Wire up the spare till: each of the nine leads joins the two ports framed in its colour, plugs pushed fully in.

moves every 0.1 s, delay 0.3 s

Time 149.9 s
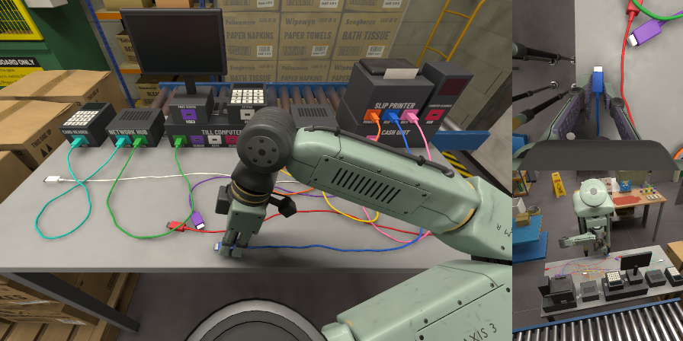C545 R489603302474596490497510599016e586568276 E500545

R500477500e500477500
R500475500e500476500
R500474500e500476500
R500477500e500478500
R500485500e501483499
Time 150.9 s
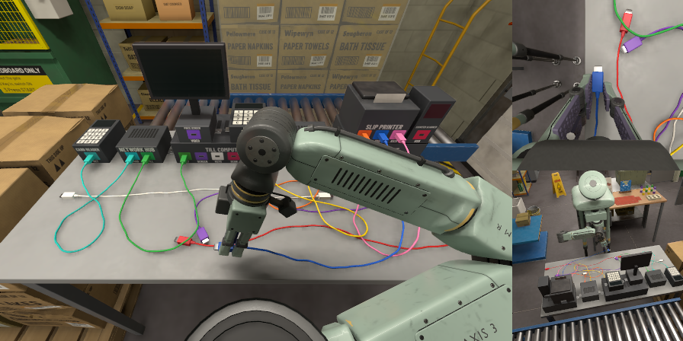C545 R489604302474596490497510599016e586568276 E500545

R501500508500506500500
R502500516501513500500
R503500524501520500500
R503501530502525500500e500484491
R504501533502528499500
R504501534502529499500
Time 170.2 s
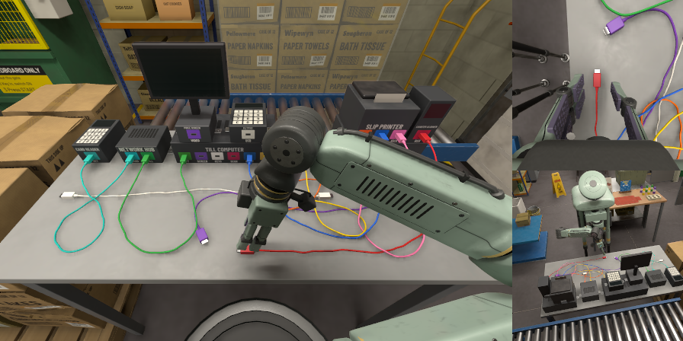C545 R498603308474597500500500600042e589565263 E500545

R503524502494501500500e501509503
R504524501494501500500e500509503
R502520500496501500500e501508501
R501517500e500506500
R500514499500500500500
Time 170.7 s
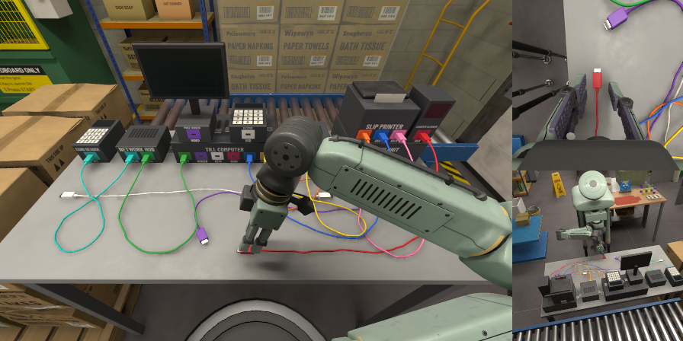C545 R499610308474596494501506600031e589568264 E500545

R500511498500500500473
R500506499
hold
R500500500
hold
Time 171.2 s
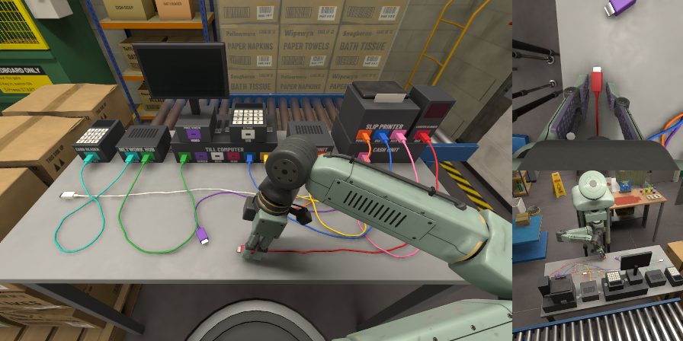C545 R499619308474596491501510599027e590572264 E500545

hold
hold
hold
R500498500
R500490501500501500500
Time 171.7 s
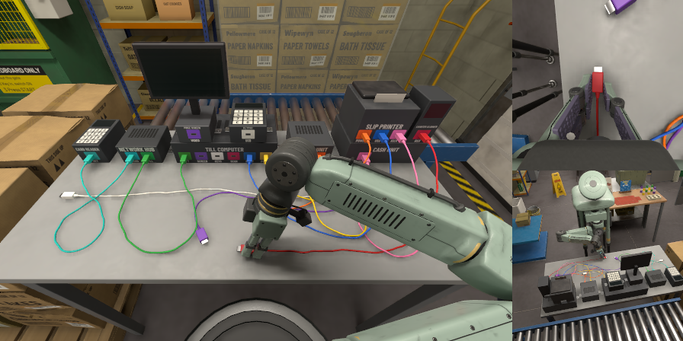C545 R499620308474596491502510599017e590573264 E500545

R499482503500503500500
R497479510500509500500
R494482518501516500500e496479506
R491486524501521500500e495474507
R490489527502525500500
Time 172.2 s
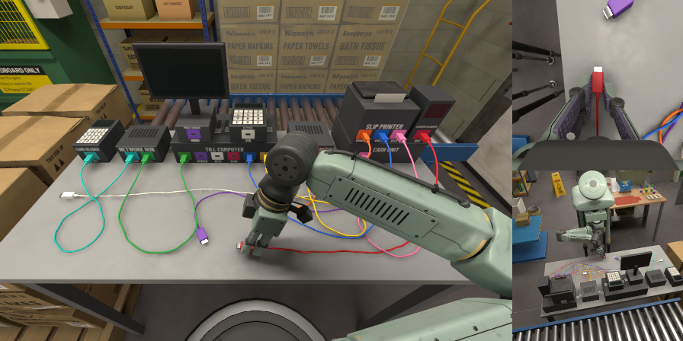C545 R499615309474596491504510599016e590571265 E500545

R490491529502527500500
R490492529502527500500
R490493529502527499500e487470513
R490494530502527499500e487477518
R490495529502527499500e489494526
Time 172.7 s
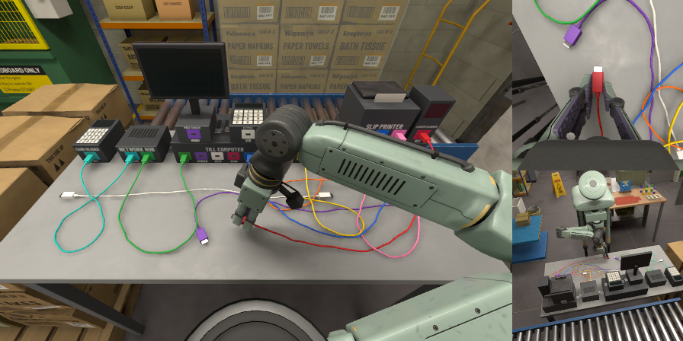C545 R495608321473596504542508590016e586558270 E500545

R490497529502527499500e488501531
R490499529502527499500e485498531
R490499528501527498500e484499533
R491499528501527498500e483505535
R491500529501526499500e479502533
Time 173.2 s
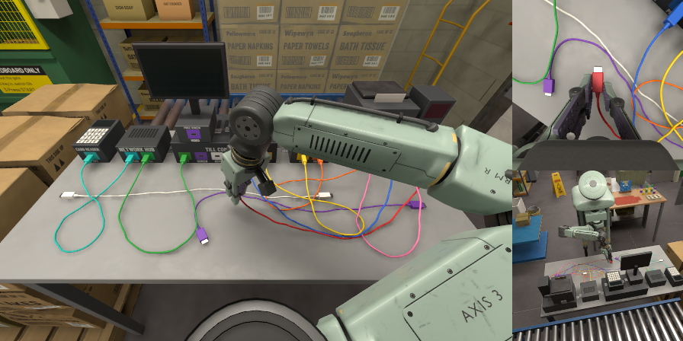C545 R489605337481597518581505558016e579550282 E500545

R492504530501523499500
R493508532501519498500e481502527
R496512531501513499500e485516526
R498515527500507500500
R499514521
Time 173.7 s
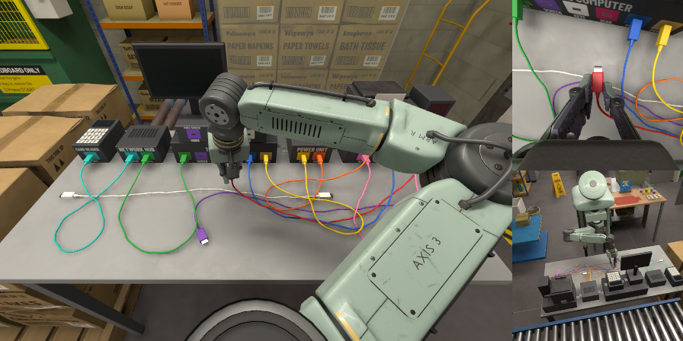C545 R484606353495597525599502513016e569549300 E500545

R499511515
R500506508
hold
hold
hold
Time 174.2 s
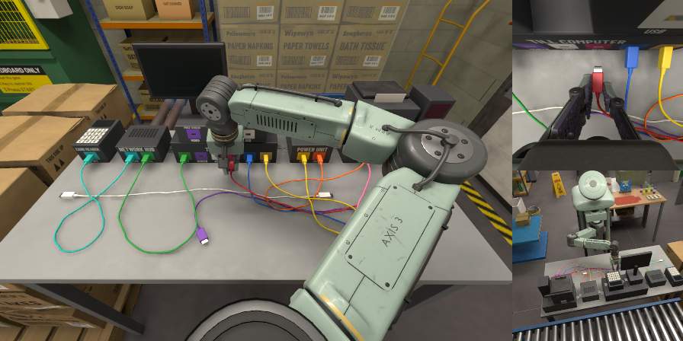C545 R482612367499597526600500500016e563555309 E500545

R501501503500500508500
R502502505500500514500
R503501506500500511500
R501500506
R499500507
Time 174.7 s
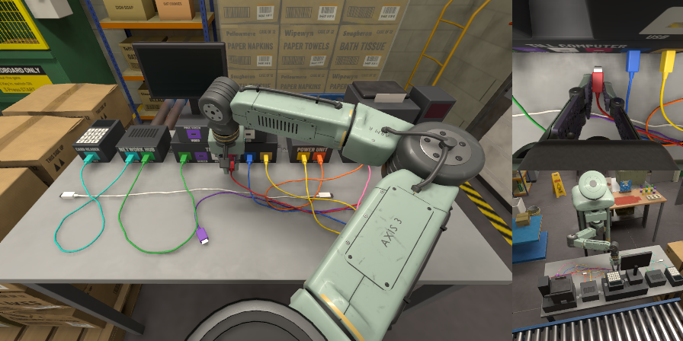C545 R483613368495596526600505501016e565558308 E500545

R499500508
R500500508
R500500507
R500500506e499498501
R500500506e499498501
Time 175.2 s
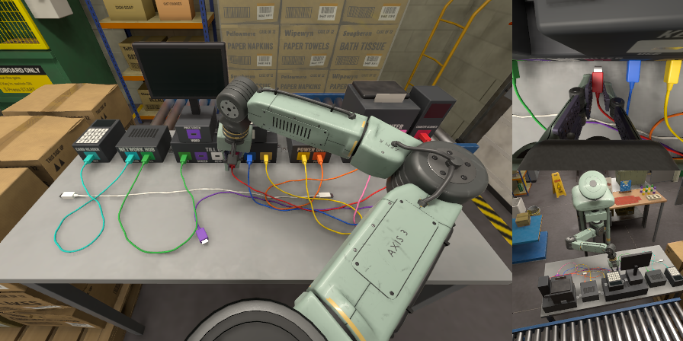C545 R483613372486596526599514501016e567563307 E500545

R500501507501500500500e498499502
R500501507
hold
hold
R500501510503501500500
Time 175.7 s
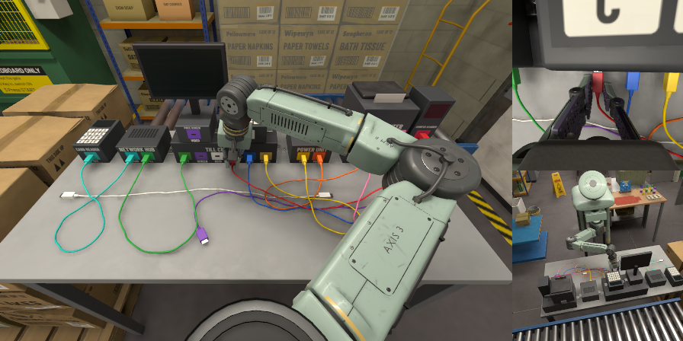C545 R483613374486596525599514501016e566563309 E500545

R500501514
R500502517504501501500
R501502518505501501500
R500501514
R500501509
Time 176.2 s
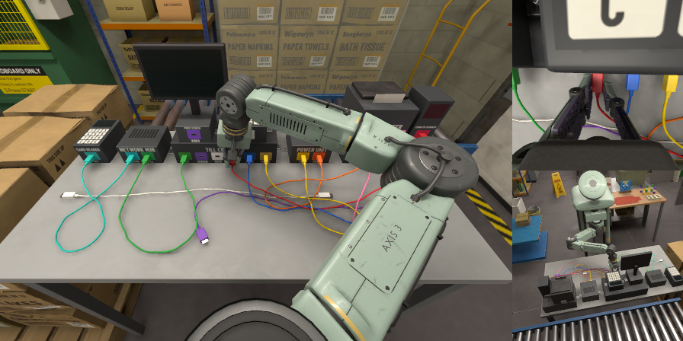C545 R483613375487596525599513501017e565563310 E500545

R501501503502501501500
R501500498500500501500
R501500497
hold
hold
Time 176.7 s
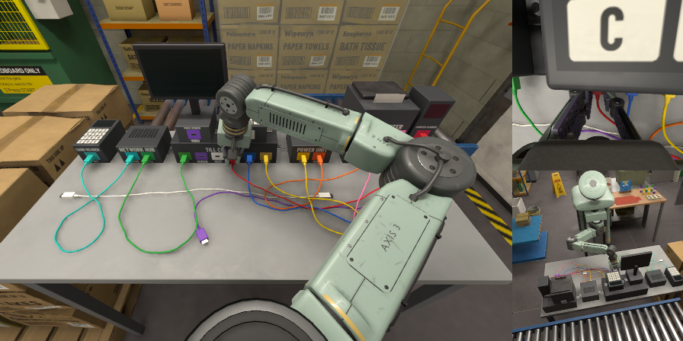C545 R483614376487596527599513501016e565563309 E500545

R500500497500501501510
hold
hold
hold
hold
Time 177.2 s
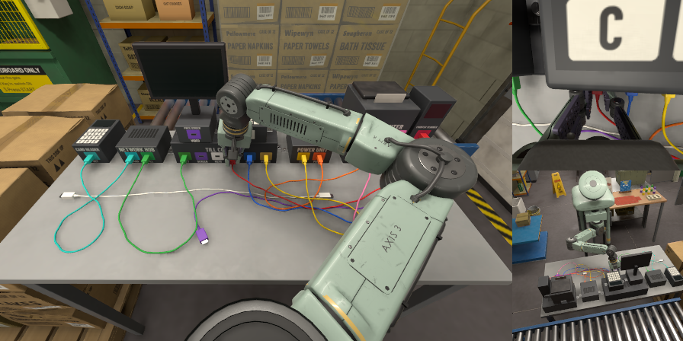C545 R483614376487595527599514501017e566563309 E500545

hold
R500496498
R500488494
R500482485500499500500e504488492
R500481475500498500500e507486487
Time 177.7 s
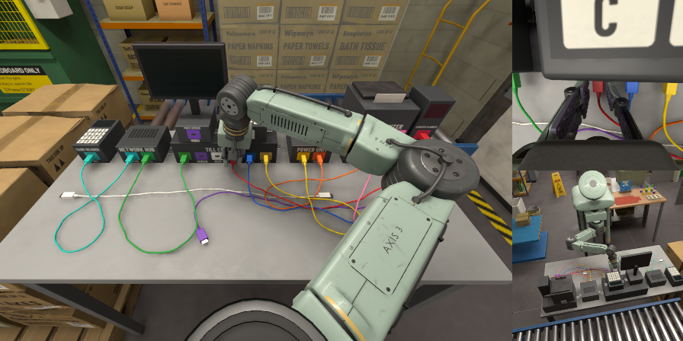C545 R483613375486595527599514500027e566563309 E500545

R499486473500493499516
R497491477499485499500
R496495483499477499500
R496498486500474499500
R495499488500473499500e503511500
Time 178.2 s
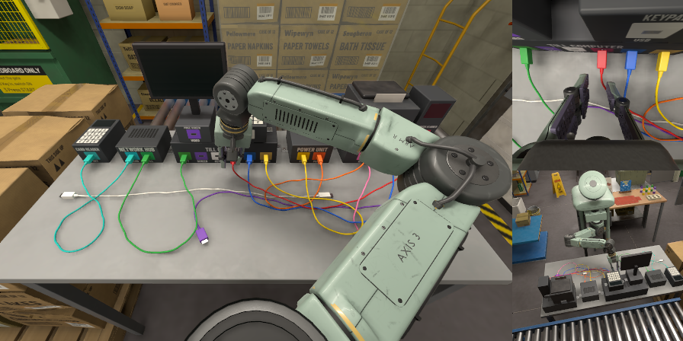C545 R483605365485595526599514508030e569559304 E500545

R495498488500472499500e502511501
R495498488500472499500e500511503
R495499488500473499500e500510503
R495498488501472499500e498511505
R495498488501472499500e498510505
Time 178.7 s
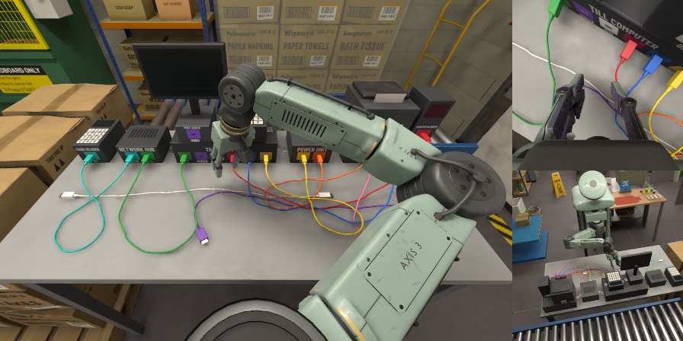C545 R480603357476596516583512555042e571564303 E500545

R495499488500473499500e497509506
R495499488500473499500e496509507
R496499488501472500500e495509507
R496499488501472500500e495508507
R495500487501472500500e492507509
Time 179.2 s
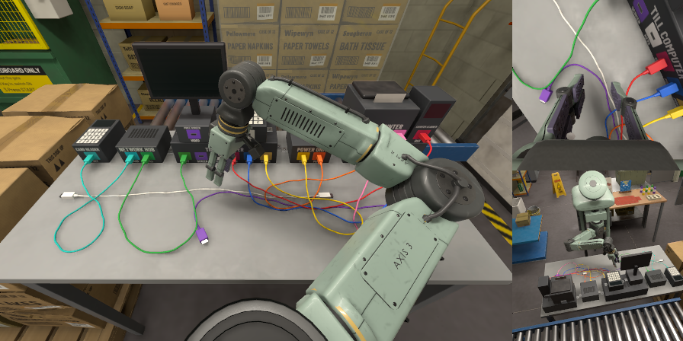C545 R478603350472596503545510589042e570570305 E500545

R495500487501472499500e493508509
R496500488501472500500e492507509
R496500488501472500500e492506509
R496501488501472500500e494496506
R495501488501472500500e494489505
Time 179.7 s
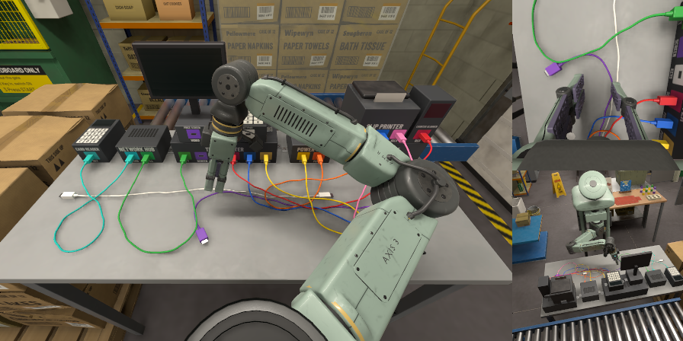C545 R476602344474596492499508600042e567574310 E500545

R496500488501472500500e494484504
R496500488501472500500e495483503
R496501488501473501500e493491505
R496501488501472501500e493487504
R496500488501473501500e492486504
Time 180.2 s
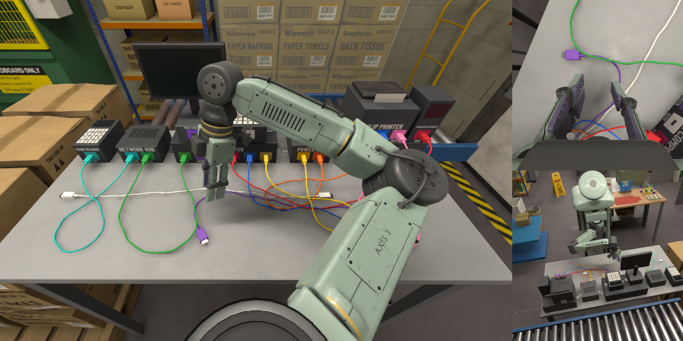C545 R473603337482596481444506582042e563572313 E500545

R496500488500472501500e491483504
R496501488500472501500e491488505
R496500489501472501500e491488505
R496500488500472501500e490488505
R496500488500472501500e490484503
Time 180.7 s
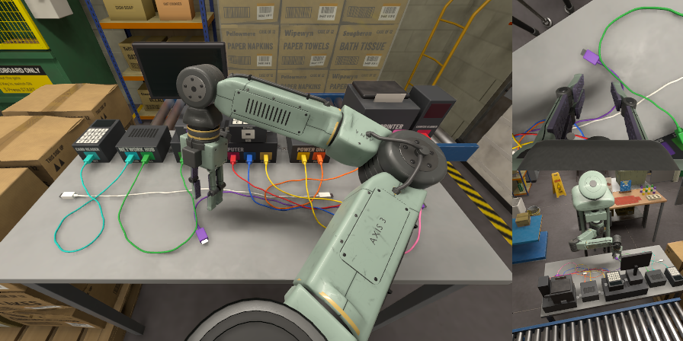C545 R471603330492596475410503543042e559564315 E500545

R496501488500473501500e490485503
R496501488500473501500e490494506
R497500489500473501500e489495506
R497500489500473501500e490489503
R496500490500476501500e491492504
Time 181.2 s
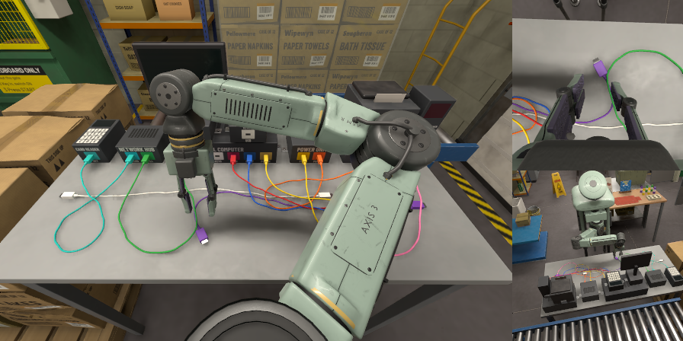C545 R469603324504597474400501492042e554557317 E500545

R497501493500482501500e492499505
R498501496500489500500
R500500498
hold
hold
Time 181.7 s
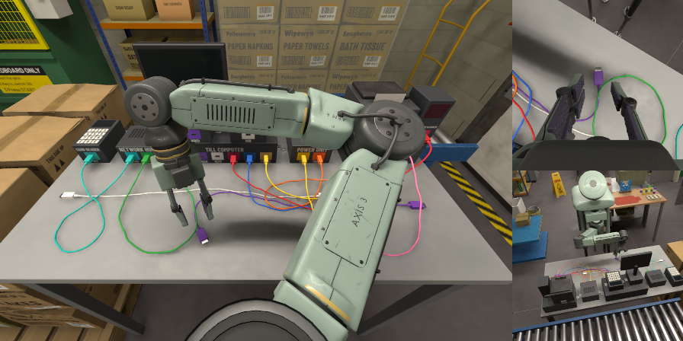C545 R467604319512597478413500451043e549554320 E500545

hold
R502508497499500500488
R504516493
R505522490
R504523490e507509498
R503520493500499500500e505507499
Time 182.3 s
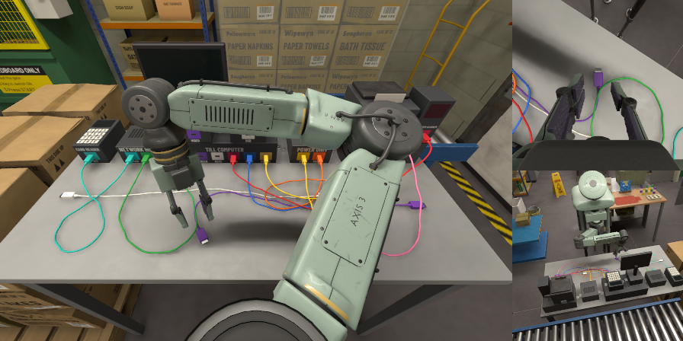C545 R467604319513597478414500450043e549555321 E500545

R502515497e503506500
R500513499
R499513501
R497509505
R494503510
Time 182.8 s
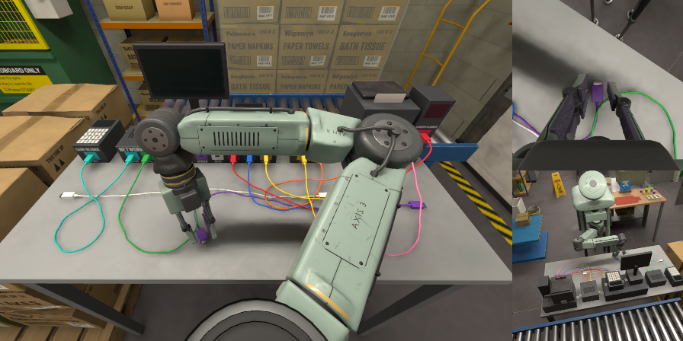C545 R469615314513597477414500449031e551560320 E500545

R493501512
R493501512
hold
hold
R500500501
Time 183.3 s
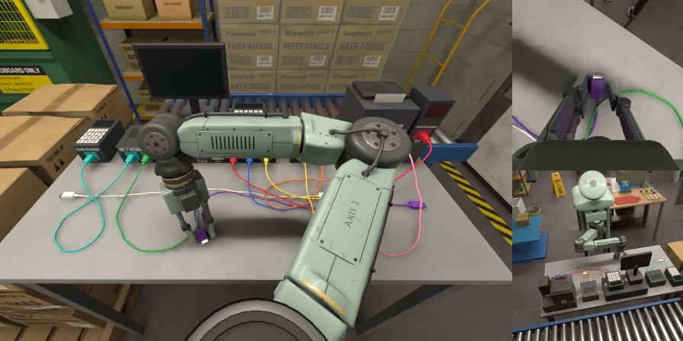C545 R467619318513596477414500449031e549562323 E500545

hold
R500500500501500500470
hold
hold
hold
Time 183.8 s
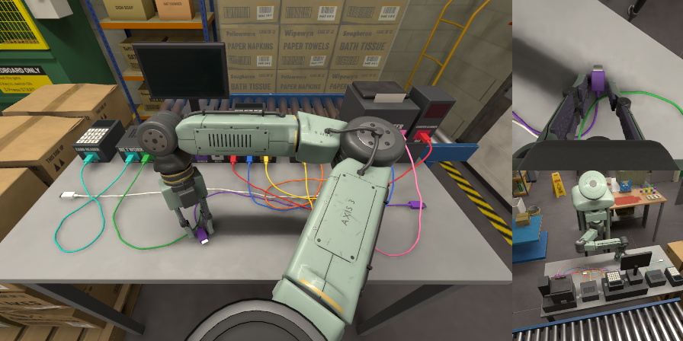C545 R466619320513596477414500449031e548563323 E500545

hold
hold
hold
hold
hold
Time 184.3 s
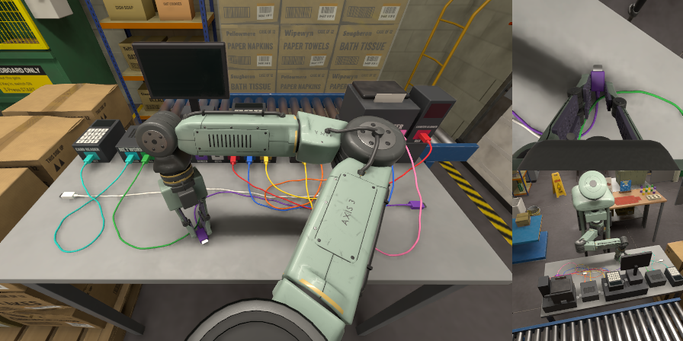C545 R466619319513597478414500449020e548563323 E500545

hold
R499489500500501500500e501491498
R496478499499502500500e498485498
R488471497499507500500
R478469495498513499500
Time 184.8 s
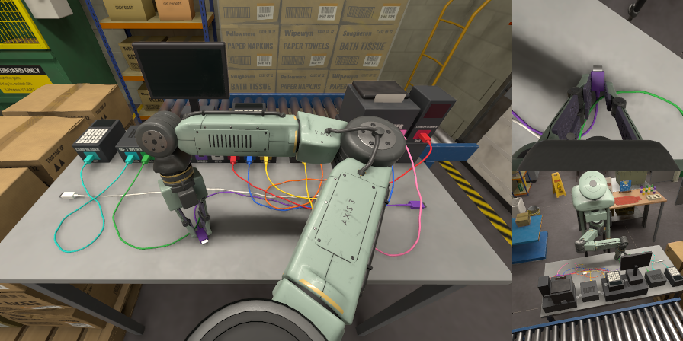C545 R466619319513597478414500449020e548563323 E500545

R465466492497520499500e475475506
R456465489496525499500e469472506
R453467489496527500500e469484508
R452469489496528500500e469494510
R452474489496528501500e470500511
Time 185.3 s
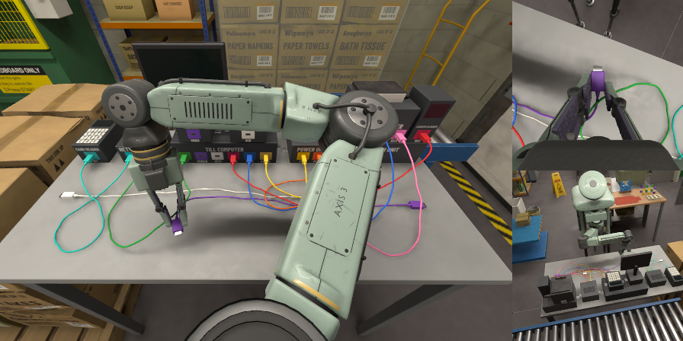C545 R454602317509596472404500471020e540552324 E500545

R452477489497528501500e472502510
R451478488496529501500e471505510
R451478489496528502500e471507509
R453479490497528502500e471505507
R452478489497528503500e471503505
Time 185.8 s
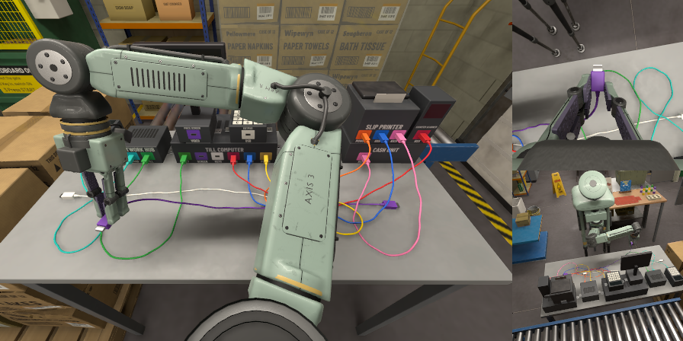C545 R431588311494594466402500517020e523548329 E500545

R452478489497528503500e473495501
R452479490497528503500e472493499
R451478490497529504500e469495499
R452478490498528504500e465500499
R453478490499528504500e463497496
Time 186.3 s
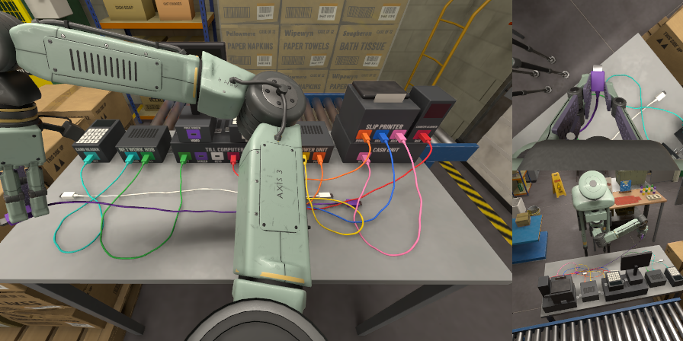C545 R402575304471591469427500569020e506548332 E500545

R452479490499528504500e460496493
R452477491499529505500e454497490
R452477491500529505500e451500487
R452476491501529505500e447500482
R453476491501528505500e446497476
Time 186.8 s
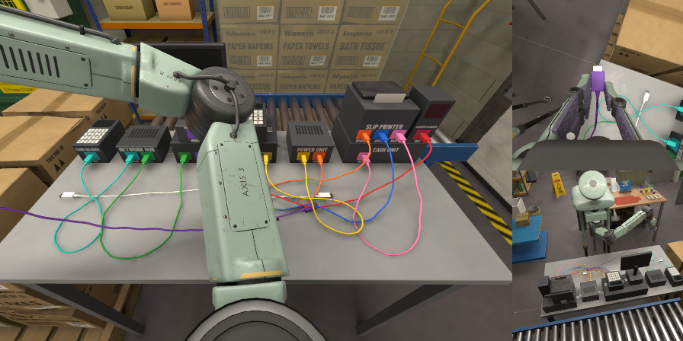C545 R376563298454588486471501596020e486546330 E500545

R457479492501525504500e453492472
R465482495501523503500e460492472
R483488501501519502500e477494482
R502496508501516501500
R523504518500515499500
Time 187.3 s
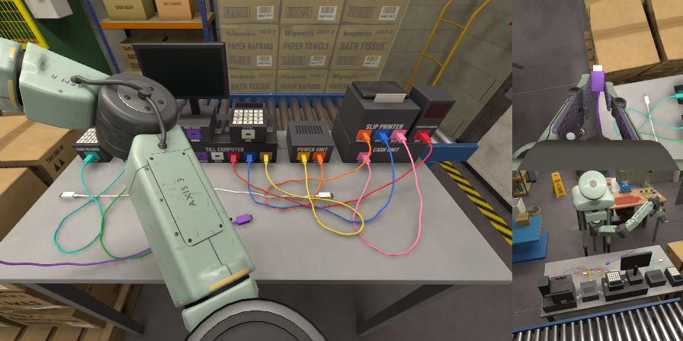C545 R351550293447584511521501598020e458544319 E500545

R539509524499514497500
R550510529498515496500e535500521
R556509532497517495500e540499520
R559505534497518494500e544494516
R558503534497518494500e543493512
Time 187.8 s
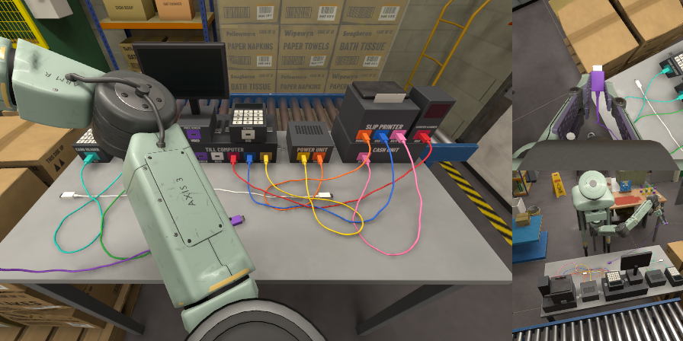C545 R360551301453585526549501587020e458543318 E500545

R558501532496518495500e542496511
R560500533496519496500e543499510
R559500534496518496500e542501508
R558501533496518496500e543500505
R558504532495518496500e550493499
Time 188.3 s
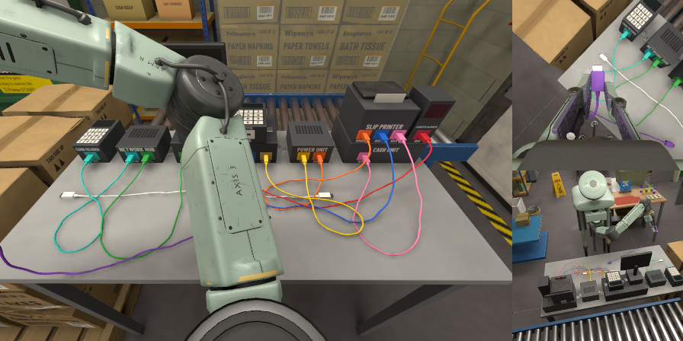C545 R391553319469589533575501566020e481541327 E500545

R558509532495518496500e550496497
R556517531495517497500e549503497
R552527530496516498500e551504494
R546536527496515498500e546511495
R541544523496513499500e539520498
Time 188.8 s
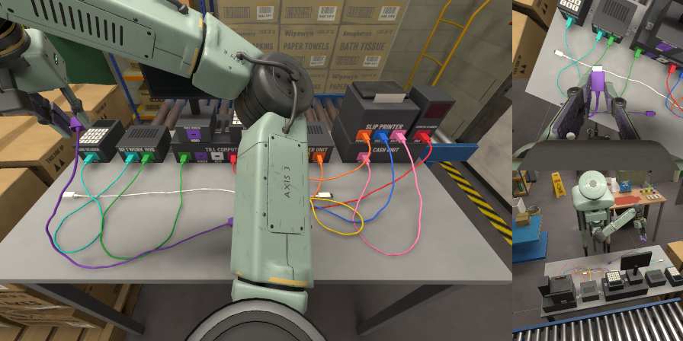C545 R422555336486593533593501537020e507540329 E500545

R534551519497511499500e537517495
R530555516498509499500e534513492
R527555515498508500500e529521495
R525555515497508500500e525528498
R521550518498506500500e518526499
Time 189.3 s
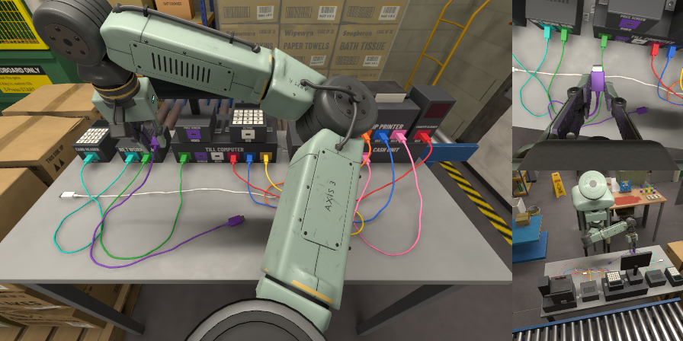C545 R445579349496596529599500513020e531547326 E500545

R515540520499504500500
R508531521499503500500
R504524522
R502518520
R501512516
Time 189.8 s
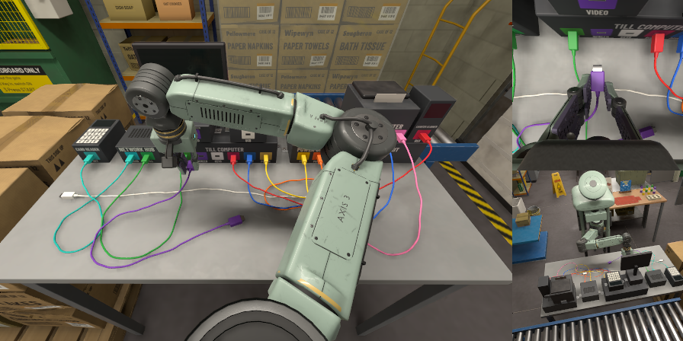C545 R456605359499597526600501501020e543560325 E500545

R500506509
hold
hold
hold
R500501504
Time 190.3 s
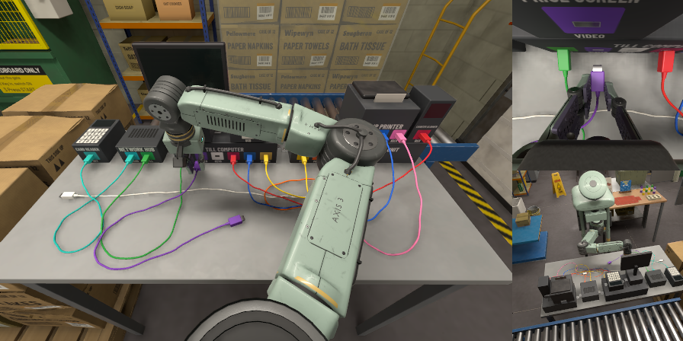C545 R456612367499597526600500501020e543566327 E500545

R500502509
R500502510
R500501508e499497500
R500500507
R500499507
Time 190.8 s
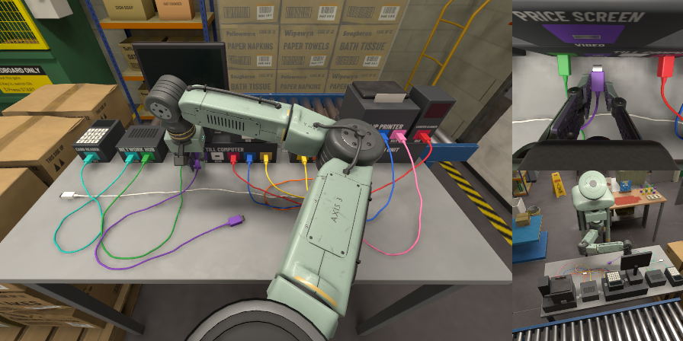C545 R457613370499597526600500501020e542566327 E500545

R500500507
R500500508501500500500
R500500510502500500500
R500500514503501500500
R500500516504501500500
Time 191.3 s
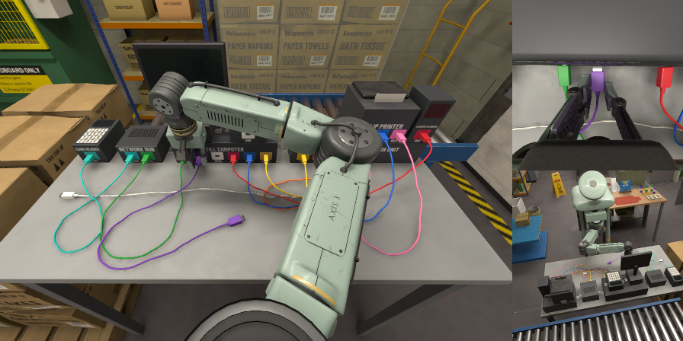C545 R457613373499597525600500501020e541565327 E500545

R500501516
R500500511
R500500509
R501500504503500501500
R501500500502500501500
